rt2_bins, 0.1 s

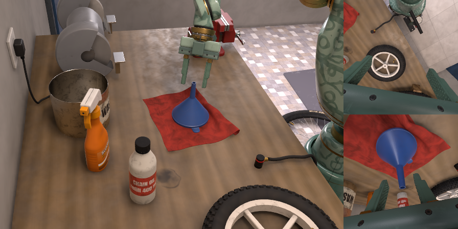R 339 -448 123, 47 16 -87, -31 95 1, 50. L 412 -4 431, 0 0 -100, 0 100 0, 110. Camera 1119 -65 723, -66 -38 -64, -54 84 5

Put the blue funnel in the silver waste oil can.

0 130 129 124 128 128 128 139 128 128 128 128 128 128 0
